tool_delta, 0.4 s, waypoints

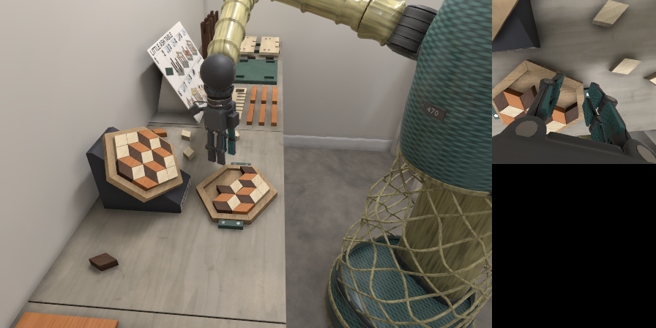R -66 512 772, 0 100 0, 47 0 88, 45. Base. Camera 584, 0 58 81, 100 0 0

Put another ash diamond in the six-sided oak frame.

R564589510499500543500 B500500500
